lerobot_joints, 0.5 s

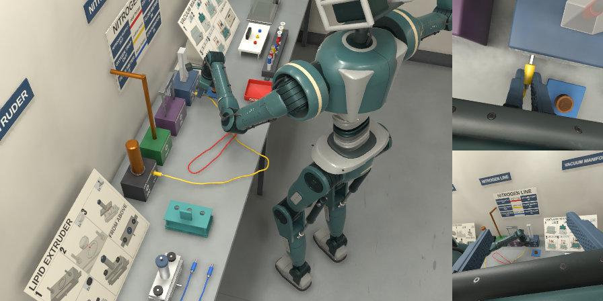R joints -2 73 77 118 -45 76 -5, 262 -333 658, 64 76 -7, 76 -64 3, 110. L joints 37 15 -32 74 13 -89 60, 576 221 59, 28 19 -94, 58 -81 1, 12. Torso joints 479. Base. Camera -687 1049 1497, 51 -39 -77, -61 -79 -1
{"right_j1.pos": -2.3, "right_j2.pos": 73.5, "right_j3.pos": 76.6, "right_j4.pos": 117.6, "right_j5.pos": -45.3, "right_j6.pos": 76.0, "right_j7.pos": -4.9, "right_grip.pos": 100, "left_j1.pos": 36.5, "left_j2.pos": 15.1, "left_j3.pos": -32.1, "left_j4.pos": 74.1, "left_j5.pos": 12.9, "left_j6.pos": -89.4, "left_j7.pos": 59.7, "left_grip.pos": 11, "t1.pos": 479.1, "forward.pos": 0.0, "left.pos": 0.0, "turn_left.pos": 0.0}

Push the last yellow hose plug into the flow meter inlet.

{"right_j1.pos": -2.4, "right_j2.pos": 73.5, "right_j3.pos": 76.4, "right_j4.pos": 117.6, "right_j5.pos": -45.3, "right_j6.pos": 75.8, "right_j7.pos": -5.0, "right_grip.pos": 100, "left_j1.pos": 37.8, "left_j2.pos": 14.9, "left_j3.pos": -31.8, "left_j4.pos": 71.5, "left_j5.pos": 13.2, "left_j6.pos": -88.0, "left_j7.pos": 58.7, "left_grip.pos": 0, "t1.pos": 479.1, "forward.pos": 0.1, "left.pos": 0.0, "turn_left.pos": 0.0}
